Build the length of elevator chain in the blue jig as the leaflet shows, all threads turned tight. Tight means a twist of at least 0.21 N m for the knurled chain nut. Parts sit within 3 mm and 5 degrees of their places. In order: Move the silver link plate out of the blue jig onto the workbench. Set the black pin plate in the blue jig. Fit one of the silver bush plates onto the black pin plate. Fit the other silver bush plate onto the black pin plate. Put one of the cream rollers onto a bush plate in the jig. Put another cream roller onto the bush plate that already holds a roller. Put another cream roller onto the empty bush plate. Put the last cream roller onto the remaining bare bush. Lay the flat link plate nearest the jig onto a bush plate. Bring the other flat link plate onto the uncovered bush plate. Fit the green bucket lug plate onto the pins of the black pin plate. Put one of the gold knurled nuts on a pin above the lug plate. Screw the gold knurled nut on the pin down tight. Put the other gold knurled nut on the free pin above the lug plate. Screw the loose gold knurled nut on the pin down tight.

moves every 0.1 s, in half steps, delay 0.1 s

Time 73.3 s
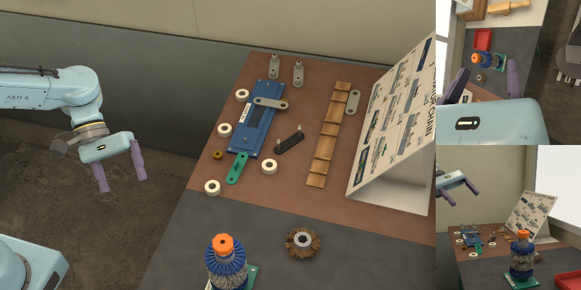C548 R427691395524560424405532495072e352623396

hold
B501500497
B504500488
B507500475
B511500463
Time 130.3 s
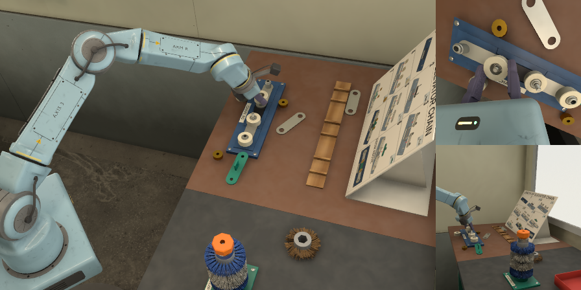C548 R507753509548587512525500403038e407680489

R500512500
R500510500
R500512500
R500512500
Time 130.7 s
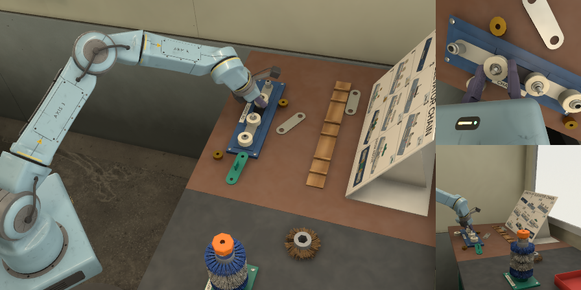C548 R507755509548587512525500403038e407681489

R500510500
hold
hold
R500502500500500500510
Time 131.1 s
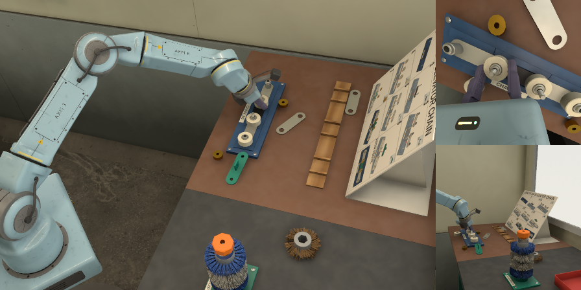C548 R507757509548587512525500403038e408682489

hold
hold
hold
R500498500
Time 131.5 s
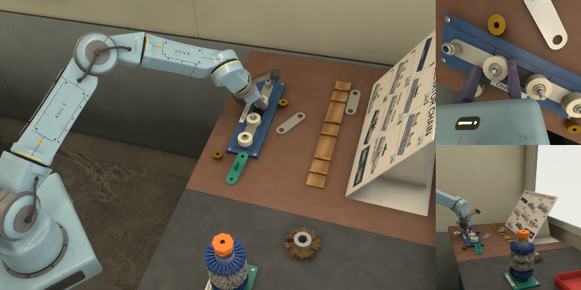C548 R507757509548587512525500403048e408682489

R500492498
R500482498
R498464500500502500500
R491450505500506498500
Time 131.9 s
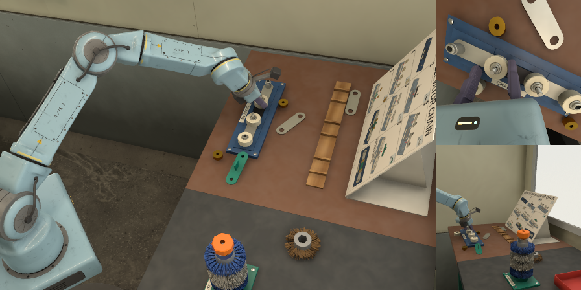C548 R507753509548587512525500403048e407680489

R474442517500514496500
R454452531500522496500
R441474542500530496500
R437500541500532496500
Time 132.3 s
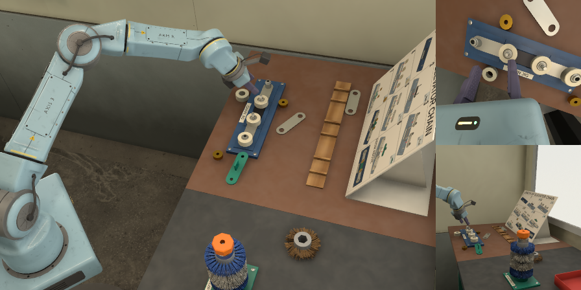C548 R498743515552585505509500400048e395679494

R444528538500528496500
R457546529500522496500
R474554517500514498500
R491546505
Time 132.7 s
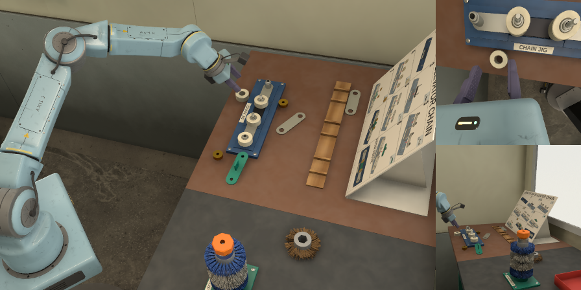C548 R489750521554584496493500400048e385686501

R500526500
hold
hold
R500502500
R508516501
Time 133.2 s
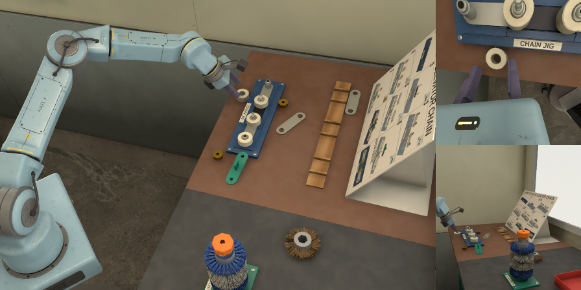C548 R489755522554584496492500400048e385690503

R514528502
R516532502
R514526502
R508514501
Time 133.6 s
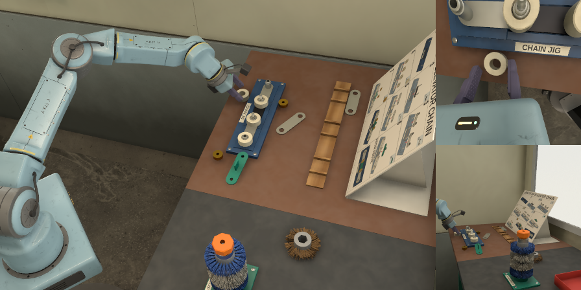C548 R491760522554584496492500400048e388693503

R502504500
hold
hold
R500500500500500500460
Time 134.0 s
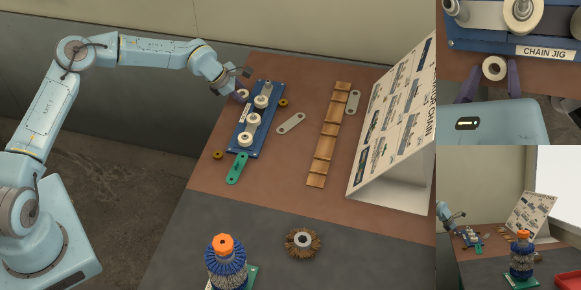C548 R492762522554584496492500400048e389694503

R500500500498500500460
R500500500498500500460
R500500500500500500490
R500498500500500500490
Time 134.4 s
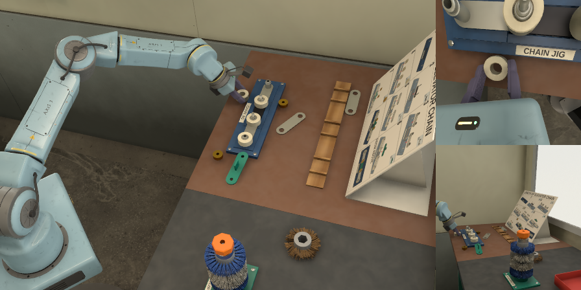C548 R492761522554584495492499400038e389695503

R500480500500500500490
R504460502
R520442504500490500500
R537440508500480500500
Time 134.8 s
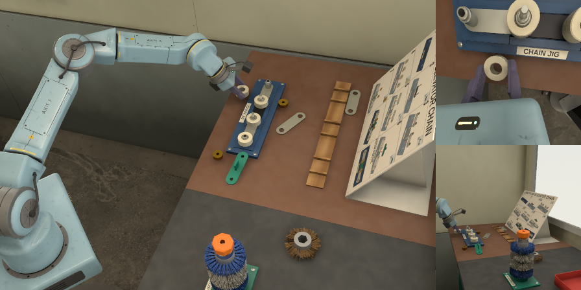C548 R494754523554584497496499400038e390691502

R553456512500474500500
R561478515500470500500
R565494515500468500500
R559500514502470500500
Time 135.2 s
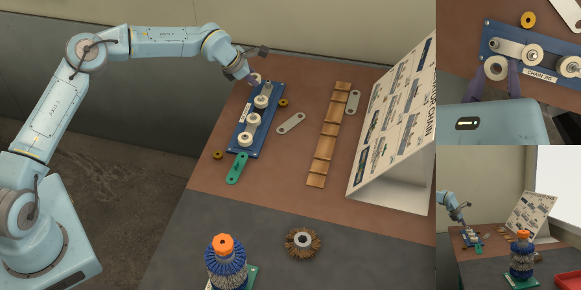C548 R504748525553584506514499401038e399688497

R547504511502474500500
R533508508502482500500
R517506506500490500500
hold
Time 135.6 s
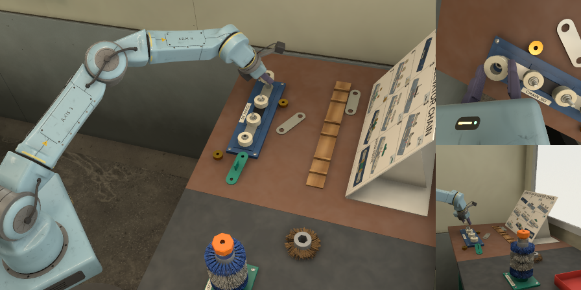C548 R514749527551584516530500405038e411691491

hold
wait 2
R500504500500500498500
R500508500502500496500
R500512500
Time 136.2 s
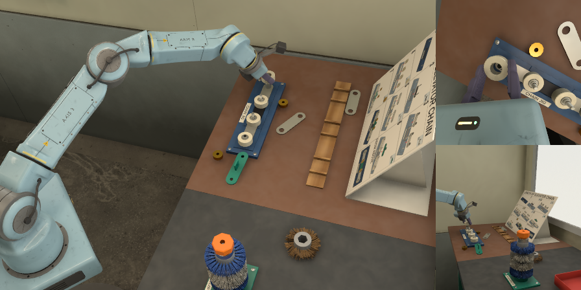C548 R514749527552584516531499405038e412691490

R500510500
R500512500
R500512500
R500512500
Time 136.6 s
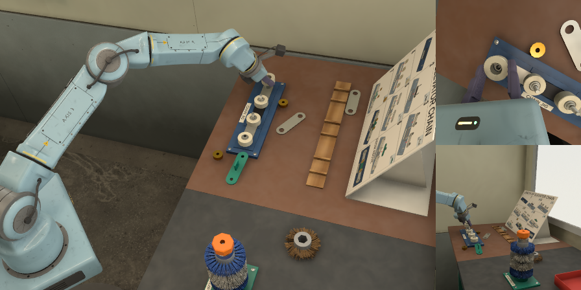C548 R514752527553583517531500405038e412692491

R500512500
R500512500
R500512500
R500512500
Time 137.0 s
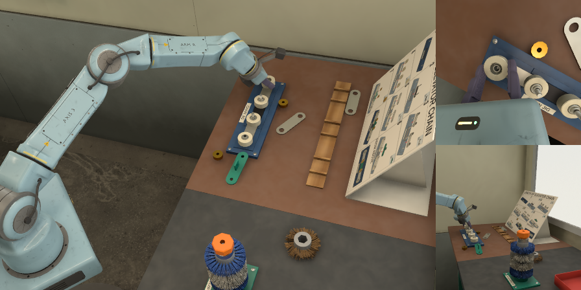C548 R514755527553583517531500405038e412694491

R500510500
R500510500
hold
hold
